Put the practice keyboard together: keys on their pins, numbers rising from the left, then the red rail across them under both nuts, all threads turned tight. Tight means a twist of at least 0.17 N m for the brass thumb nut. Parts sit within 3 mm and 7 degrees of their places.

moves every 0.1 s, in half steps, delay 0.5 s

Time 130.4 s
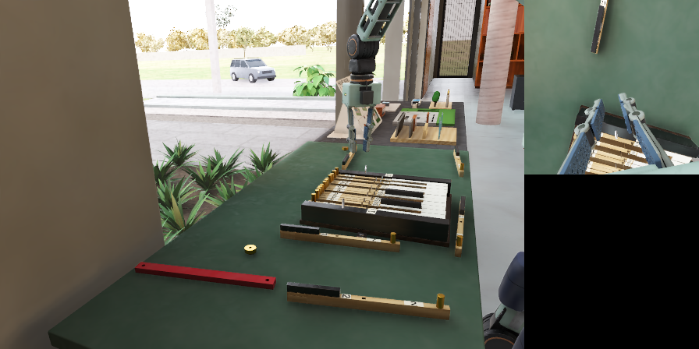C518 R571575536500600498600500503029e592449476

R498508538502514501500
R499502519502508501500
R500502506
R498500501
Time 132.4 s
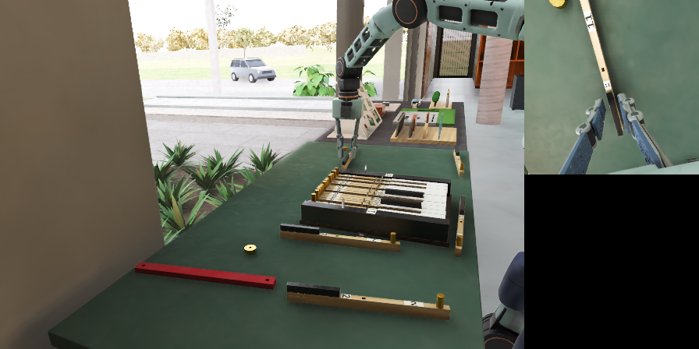C518 R570590568500600499593500462026e592480494

hold
hold
hold
hold
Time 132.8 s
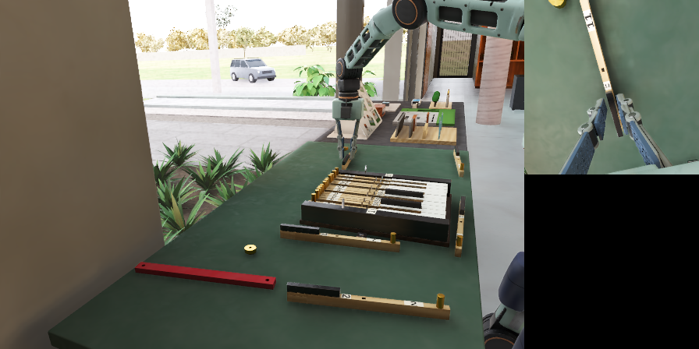C518 R570591568500600499593500462011e592480494

R500486500
R500468500
R502442491500496500500
R502422479500490500500
R504412457500480500500
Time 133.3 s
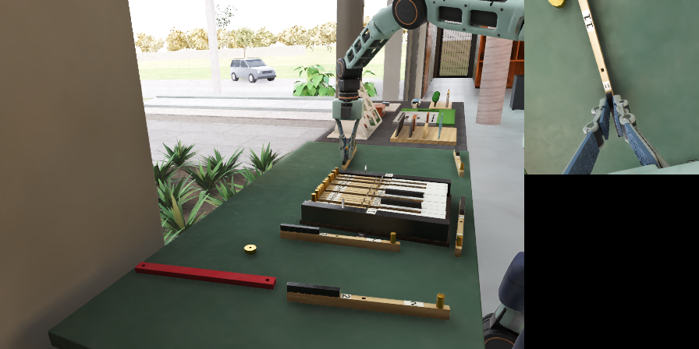C518 R570591568500600499593500462009e592480494

R508420433499470498500
R511444407499460498500
R512470388499450498500
R514488380499446498500
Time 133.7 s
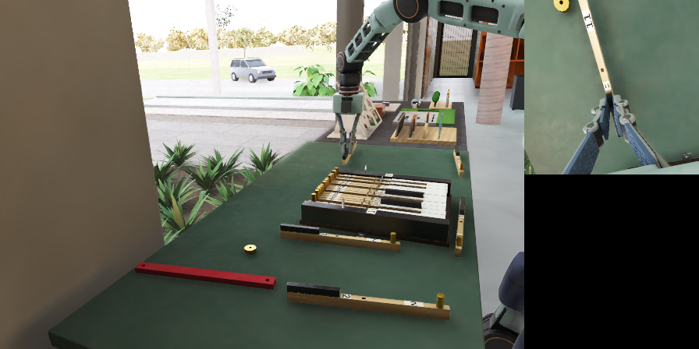C518 R570584568500600500593500463009e592475492

R515496377498444499500
R516500375498444499500
R514502375498444499500
R513502378499444498500
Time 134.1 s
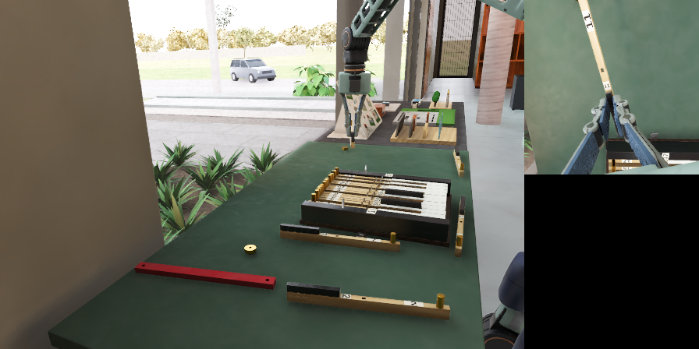C518 R572567551499600501599501490009e594447477

R513500376499444498500
R514500375498444499500
R516500379498446499500
R513500386498450499500
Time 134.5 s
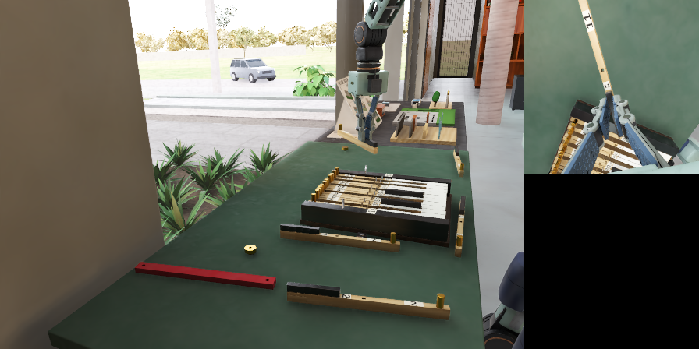C518 R575566527499600501596500527009e599435467

R511502399499456498500
R509514423499464498500
R506526446498476499500
R503528472498488501500
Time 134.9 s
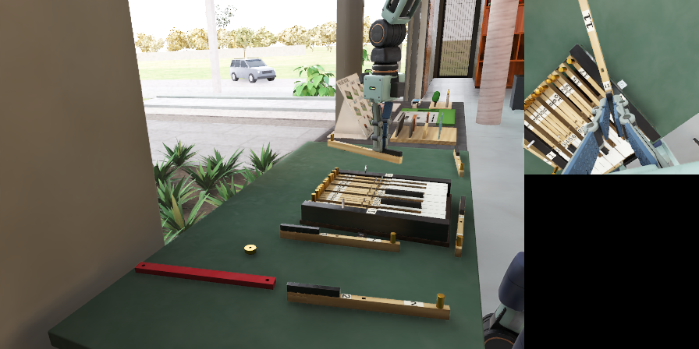C518 R578566500500600501576500565009e605425455

R501524489498496501500
R501514498
hold
hold
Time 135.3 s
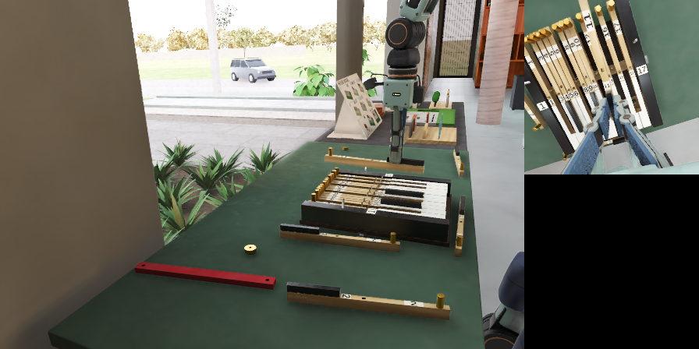C518 R580567478500600501550499587009e609420446

R500500500
hold
R497502503
R493504504
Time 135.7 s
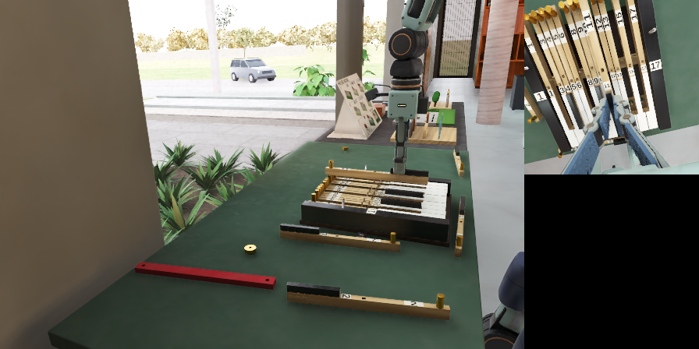C518 R581572474500600500545500589009e606422448

R491506505
R493506504
R497506503
R498508501
R500510500
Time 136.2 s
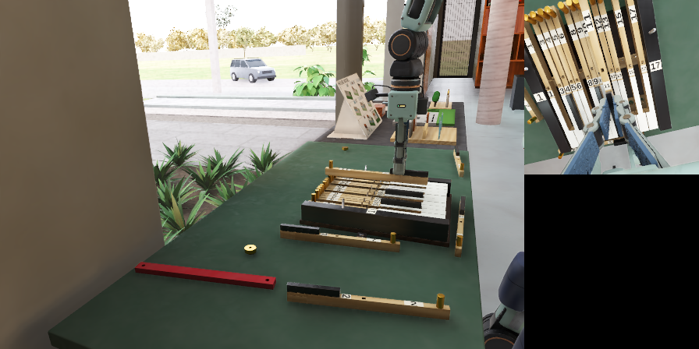C518 R581572474500600500545500589009e606422448

R502510499
R502510499501500502500
R500510500
R500510500502500501500
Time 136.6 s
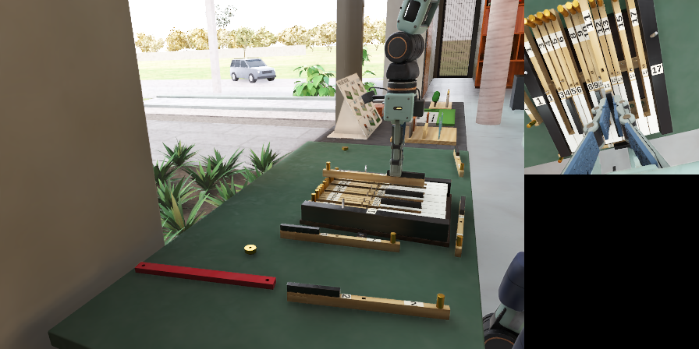C518 R579574475500600500545500589009e604423450

R499510498
R500510500
R501508502
R501508502
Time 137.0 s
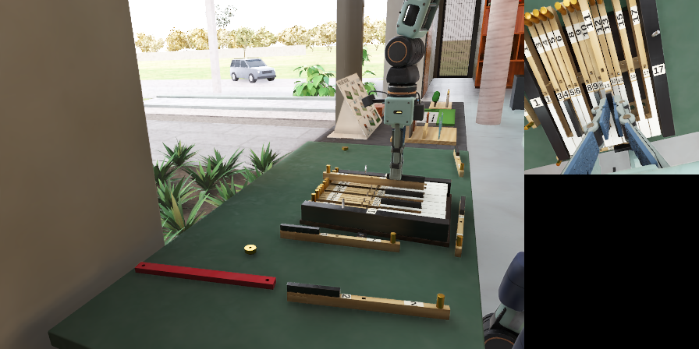C518 R579576475500600500545500589009e603424451

R500508500
R500510500
R500510500
R500510500
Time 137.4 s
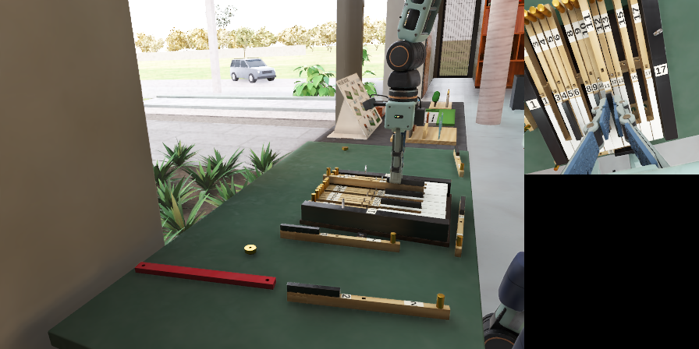C518 R579578475500600501545499589009e601426452

R500508500
R500508500499500498500
R500508500
R500508500498500499500
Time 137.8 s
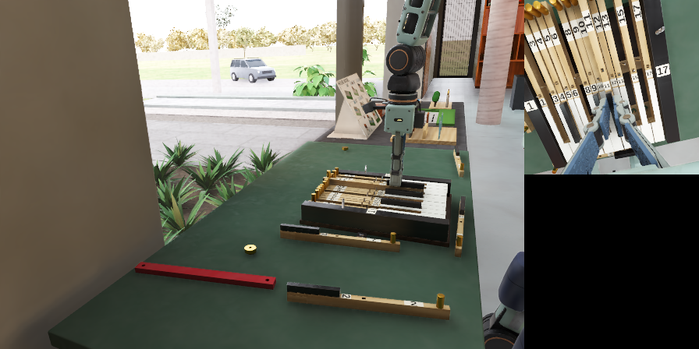C518 R579580475500600501545500589009e600427454

R500506500
hold
hold
R500502500499500498510
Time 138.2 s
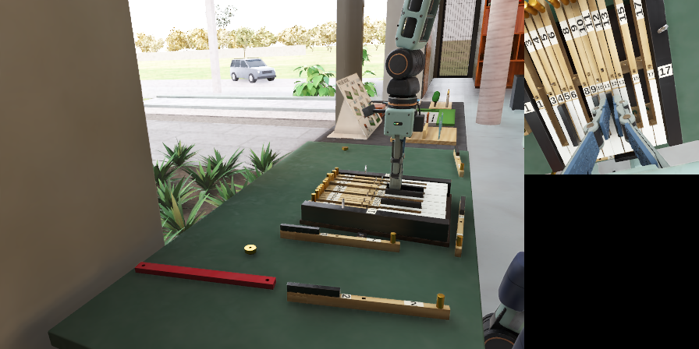C518 R579582475500600500545500589009e598428455

R500502500499500498506
hold
R500502500500500500500
hold
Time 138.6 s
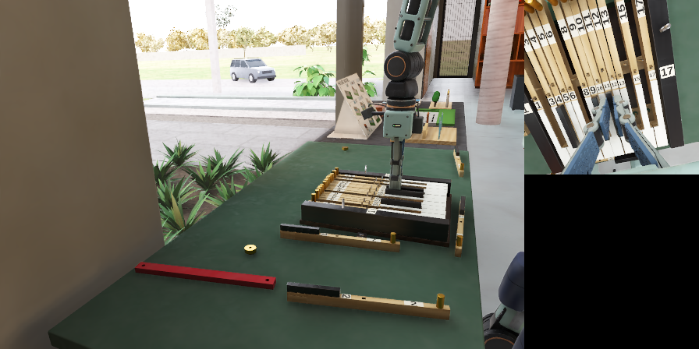C518 R579583475500600499545500589009e598429456

hold
hold
hold
R500496500
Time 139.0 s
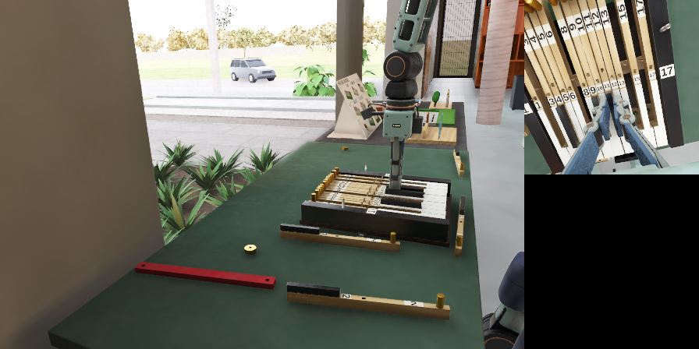C518 R579583475501600499545500589009e598429456

R500486500
R502474501
R506464507500496500500
R515464515500492500514
R527478530500484500500
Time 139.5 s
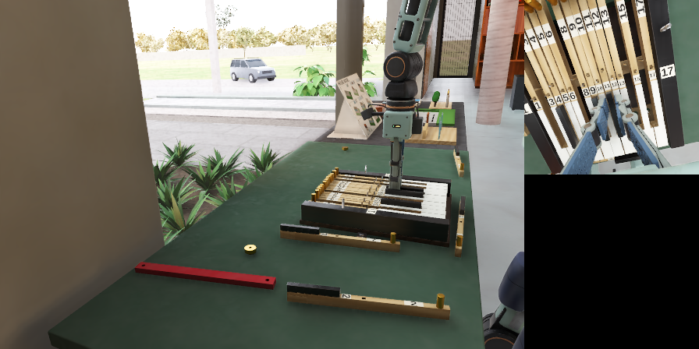C518 R579583475501600499545500589015e598429456

R542492546500476500500
R560498564500468500500
R572500577500460500500
R578500584502456499500
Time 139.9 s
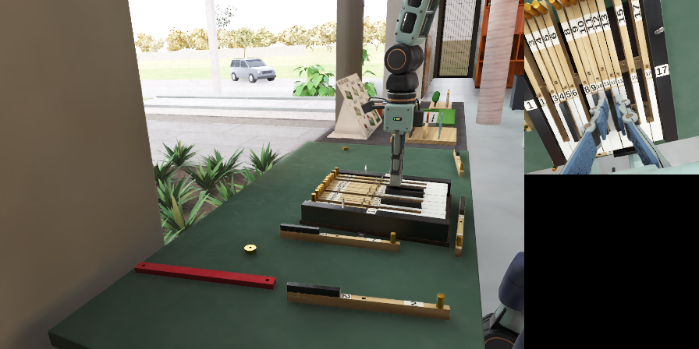C518 R580578475501600499544500590015e601426453

R581500587502456499500
R583500587501454498500e558512544
R581500587501454498500e557516540
R581500587502454499500e561518539
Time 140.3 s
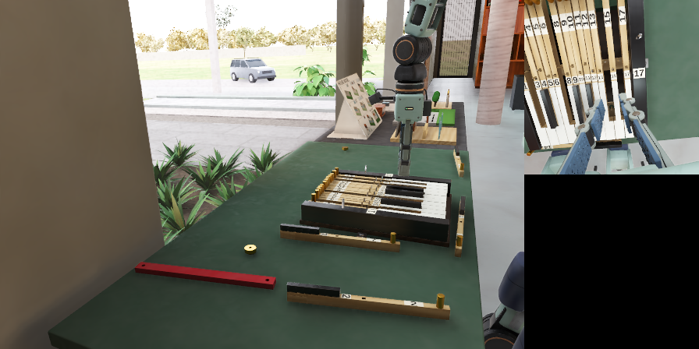C518 R589575485500600499527500596029e610424458

R581500587500456500500
R583500587500454500500
R581500587502454499500
R580500585502456499500
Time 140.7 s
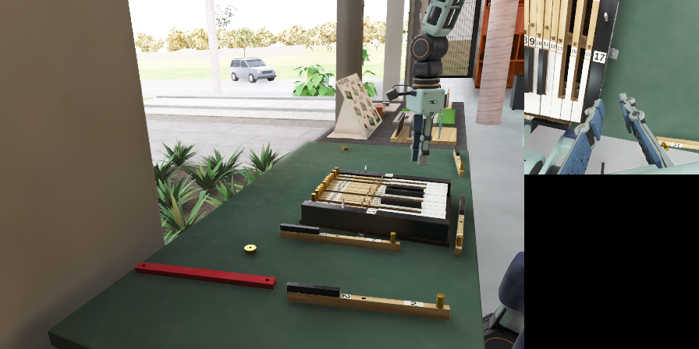C518 R606575503500600499494501600029e624426469

R581500587501454498500
R581506587502454499500
R581510587502454499500
R580516585502456499500
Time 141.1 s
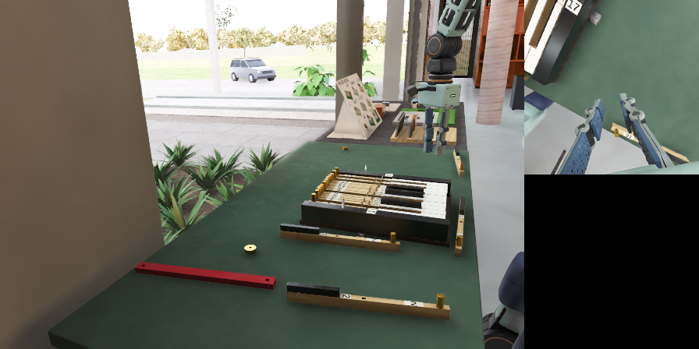C518 R624575523500600499460501592029e639431478

R575520581502458499500
R563520569502464499500
R551516556502470499500
R533512536502480499500
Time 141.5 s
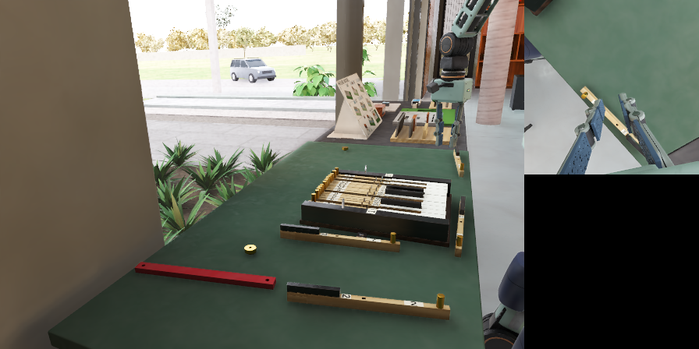C518 R644576544500600499428501570029e657442487

R519506522502488499500
R507502510
hold
R499500498502500499500
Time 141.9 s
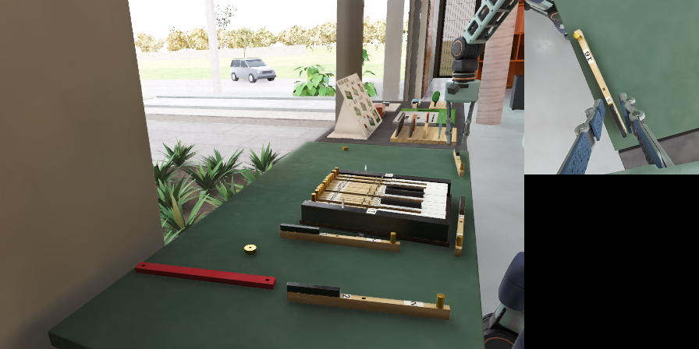C518 R660580560500600499411500545029e668455494

hold
R500500500
R501502502500500500497
R499506502500500500497
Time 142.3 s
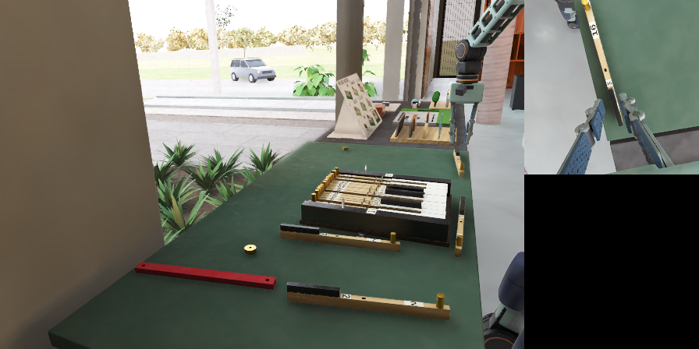C518 R663581564500600500408500538029e669458495

R499512502
R499518504
R502524506
R501528504
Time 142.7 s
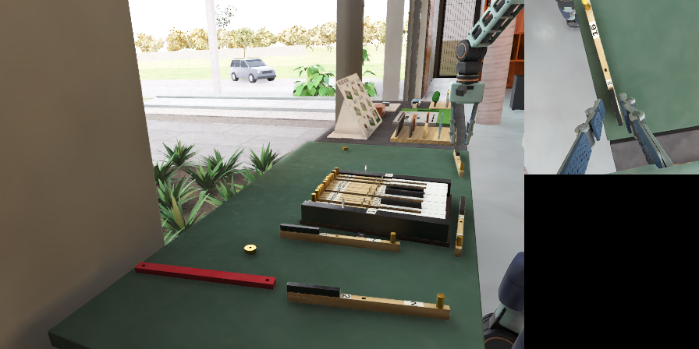C518 R663581564500600500407500538029e669457494

R500528500
R501518502
R501512502
R500506500
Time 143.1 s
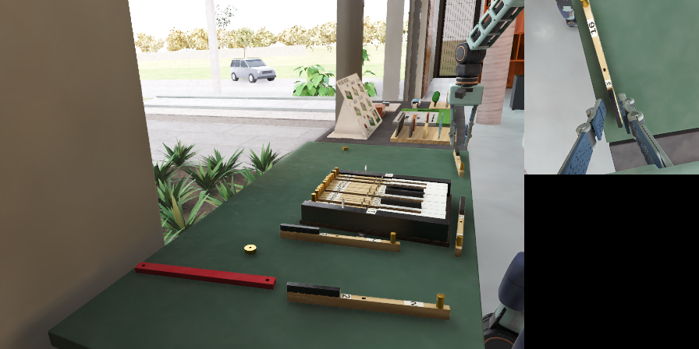C518 R663584565500600500407500538026e669459496

hold
hold
R500500500500500500474
hold
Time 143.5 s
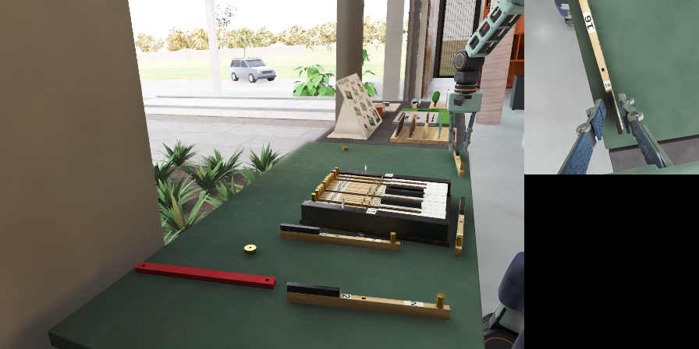C518 R663589566500600500407500538026e669463498

hold
hold
hold
hold
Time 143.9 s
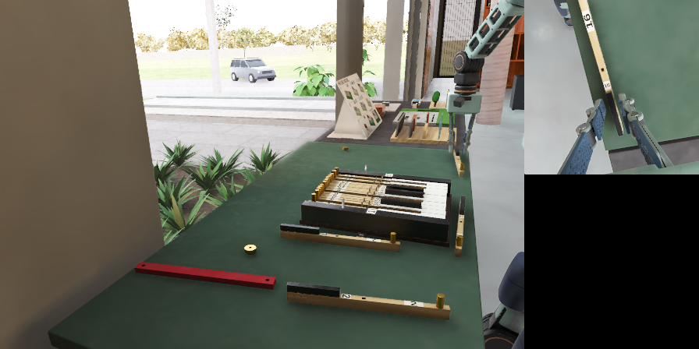C518 R663590566500600500407500538026e669464498

hold
hold
R493486491500506500500
R482470482500512500500
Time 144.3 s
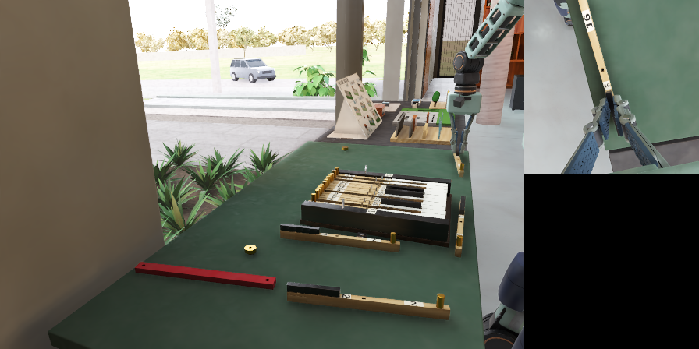C518 R663590566500600500407500538009e669464498

R465444464500520500500
R450424448498530501500
R433414432498542501500
R421420419498550501500
R415446412498552501500
